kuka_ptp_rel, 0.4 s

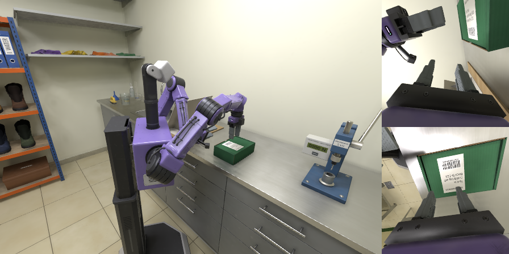R joints 140 -5 46 66 5 -98 135, 520 26 156, 1 0 -100, 87 49 0, 50. L joints 156 -6 62 134 32 131 -14, 401 80 170, 89 46 -1, -21 37 -90, 50. Torso joints 674. Base. Camera 41 -809 579, 23 90 -37, 97 -24 2

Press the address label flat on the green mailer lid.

R: PTP_REL {A1 1.45, A2 3.74, A3 -0.09, A4 1.26, A5 -0.11, A6 -2.63, A7 -0.49}
L: PTP_REL {A1 0.48, A2 0.27, A3 0.68, A4 0.12, A5 0.45, A6 0.23, A7 -0.48}
